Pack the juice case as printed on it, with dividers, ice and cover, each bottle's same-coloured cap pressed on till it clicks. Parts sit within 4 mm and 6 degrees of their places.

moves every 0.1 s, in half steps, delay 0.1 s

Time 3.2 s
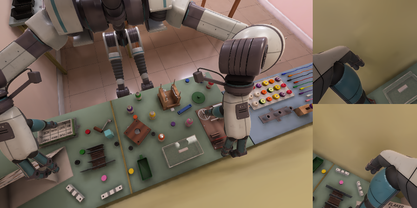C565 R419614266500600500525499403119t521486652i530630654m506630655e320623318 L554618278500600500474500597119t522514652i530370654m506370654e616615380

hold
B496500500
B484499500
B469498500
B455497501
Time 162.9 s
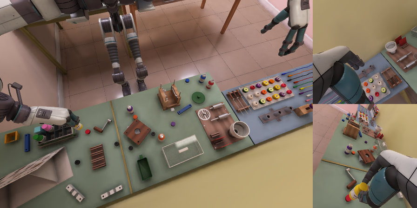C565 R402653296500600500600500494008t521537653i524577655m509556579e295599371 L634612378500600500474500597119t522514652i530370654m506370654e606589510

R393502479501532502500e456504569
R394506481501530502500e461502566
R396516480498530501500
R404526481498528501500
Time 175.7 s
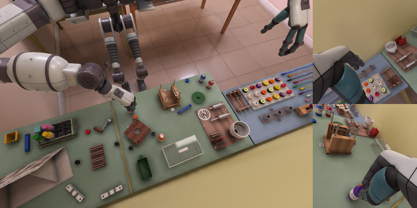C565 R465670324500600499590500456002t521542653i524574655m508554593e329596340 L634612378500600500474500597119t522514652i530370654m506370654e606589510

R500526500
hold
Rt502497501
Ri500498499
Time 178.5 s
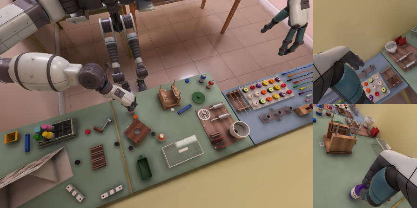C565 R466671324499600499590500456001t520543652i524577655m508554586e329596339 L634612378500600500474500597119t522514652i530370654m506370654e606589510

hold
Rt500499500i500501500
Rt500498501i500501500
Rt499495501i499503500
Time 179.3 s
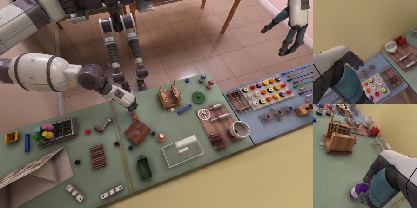C565 R465671324499600499590500456017t520532652i523585654m509554589e329597340 L634612378500600500474500597119t522514652i530370654m506370654e606589510

R500472500t501500501m500500503
Rt500504500
Rm500501502
R500502500
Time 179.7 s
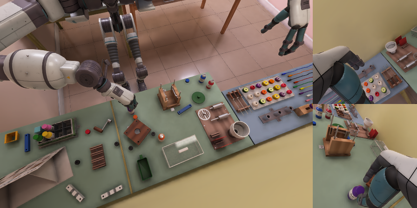C565 R465667324499600499590500456019t522530653i523586655m509554592e328594340 L634612378500600500474500597119t522514652i530370654m506370654e606589510

hold
R498496501499492496500
R498494501498482494500
R496494501497472492500
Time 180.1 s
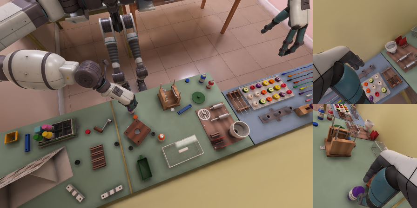C565 R465666324501600499591498459018t521531653i523586655m509554592e328594340 L634612378500600500474500597119t522514652i530370654m506370654e606589510

R494496502496466491500
R494498502496464491500
R494500502496466491500e481502511
R496500501495466489500
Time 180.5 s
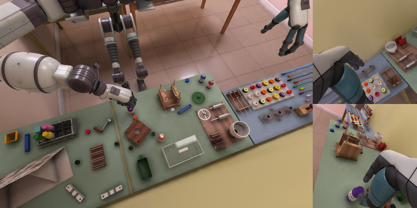C565 R464666325508600496598492483018t521531653i523586655m509554593e324595343 L634612378500600500474500597119t522514652i530370654m506370654e606589510

R496498501493464490500
R496498501493464490500
R496500501493466490500e494522505
R496502501491466491500
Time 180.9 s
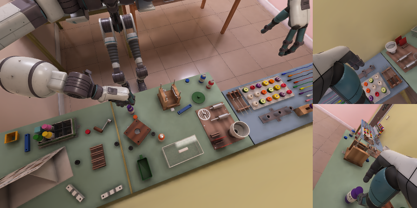C565 R464665325516598494598484509018t521531653i523586655m509554593e321597345 L634612378500600500474500597119t522514652i530370654m506370654e606589510

R496500501490464490500
R494502502490464493500
R494502502490466493500e500522500
R497502502489466491500
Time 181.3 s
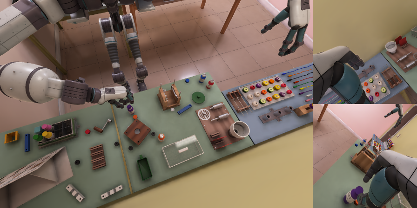C565 R463665325524597492591480536018t521531653i523586655m509554593e320603346 L634612378500600500474500597119t522514652i530370654m506370654e606589510

R497502502487466492500
R496502501485466493500
R496502501485466493500
R496502501485468493500e506510495
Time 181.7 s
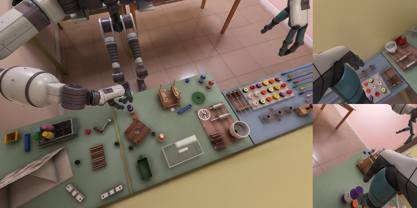C565 R462665326532594489578480559018t521531653i523586655m509554593e320608345 L634612378500600500474500597119t522514652i530370654m506370654e606589510

R496502501485468493500
R496502501485468493500
R494504502484468495500
R496504501482468496500
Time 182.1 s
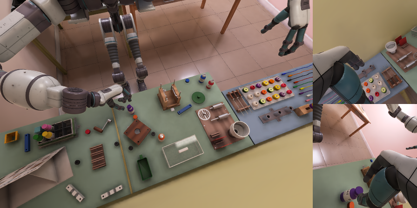C565 R462666326540591487560484578018t521531653i523586655m509554593e322611345 L634612378500600500474500597119t522514652i530370654m506370654e606589509

R497504502482468496500e510500493
R497504502482468496500
R496504501482470496500
R496508501485476496500
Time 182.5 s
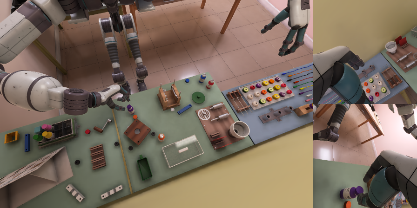C565 R461666326546587485539494592018t521531653i523586655m509554593e324612343 L634612378500600500474500597119t522514652i530370654m506370654e606589510

R497510500488482497500
R504516499493490498500
R512522499
R515524497e516504491
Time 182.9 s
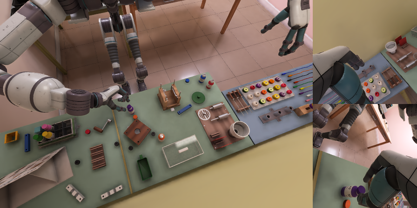C565 R461669326550585484529500596018t521531653i523586655m509554593e325614343 L634612378500600500474500597119t522514652i530370654m506370654e606589510

R514522495
R508514497
hold
R500498500498500501500
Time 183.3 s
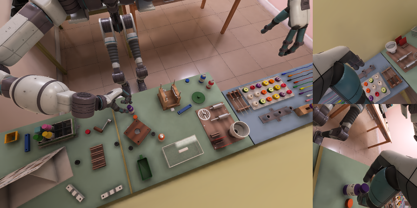C565 R464673325550585485529500596018t521531653i523586655m509554593e328616341 L634612378500600500474500597119t522514652i530370654m506370654e606589510

Rt500501500i500498500
R500500500t500504500i500495500
Ri500495500
Rt500504500i500495500
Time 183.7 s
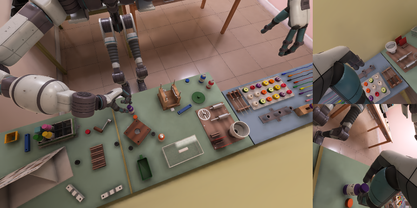C565 R464673325550585484529501596015t522533653i523583655m509554593e328615341 L634612378500600500474500597119t522514652i530370654m506370654e606589510

Rt500504500i501495500
Ri501495500
Rt499504500i500497500
Rt500502499i500497499
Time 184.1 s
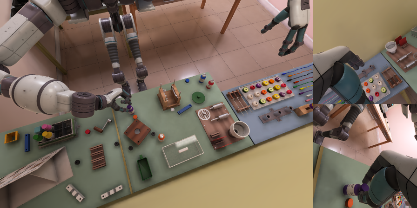C565 R464673325550585484529501596010t522536653i524578655m509554593e328615341 L634612378500600500474500597119t522514652i530370654m506370654e606589510

Rt501506498i501494498m500500496
Ri501493498
Rt501507498i501493498m500500496
Rt501507499m500500496
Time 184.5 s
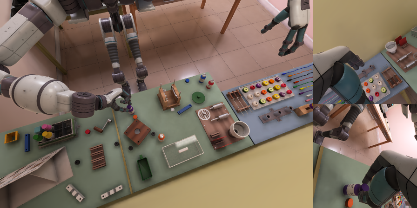C565 R464673325550585484529501596009t522537653i524577655m509555589e328615341 L634612378500600500474500597119t522514652i530370654m506370654e606589510

Rm500500496
Rm500500496
Rm500500496
hold
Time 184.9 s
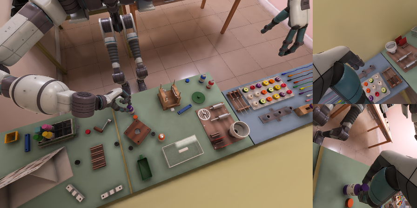C565 R464673325550585484529501596009t521537653i524577655m509555585e328615341 L634612378500600500474500597119t522514652i530370654m506370654e606589510

R500498500m500500496
R498490501502500503500
R498482501503500508500
R504482499507500520500m500501498
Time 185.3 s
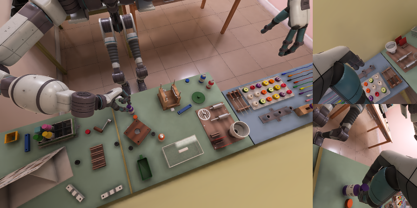C565 R463671326548586485529500596009t522537653i524577655m509555580e328615341 L634612378500600500474500597119t522514652i530370654m506370654e606589510

R510488497510500530500
R514492495510500537500e569462459
R514496495511500539500e575460460
R512494496511500539500
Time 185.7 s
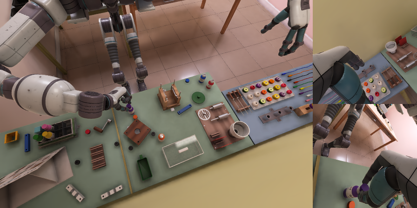C565 R464669325528595491529500596009t522537653i524577655m509556579e338609335 L634612378500600500474500597119t522514652i530370654m506370654e606589510

R513494498510500537500
R510496497508500531500
R509498499506500525500
R504500499
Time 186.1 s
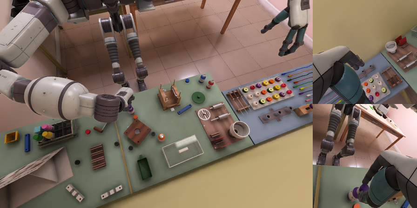C565 R466668325504600498529500596009t522537653i524577655m509556579e353604328 L634612378500600500474500597119t522514652i530370654m506370654e606589510

R502500499501500504500
hold
hold
R501504502
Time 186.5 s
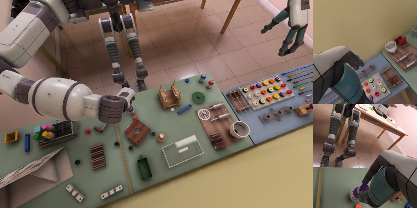C565 R466668325500600499529501596009t522537653i524577655m509556579e357603327 L634612378500600500474500597119t522514652i530370654m506370654e606589510

R501510502
R500514500e500498500
R499514498
R500512500498500501500
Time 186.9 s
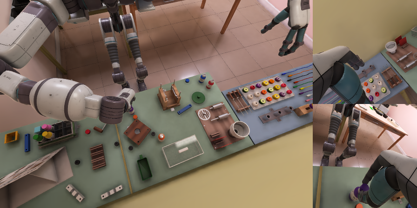C565 R466670325500600499529501596009t522537653i524577655m509556579e357603327 L634612378500600500474500597119t522514652i530370654m506370654e606589510

R501512502
hold
R500502500
hold
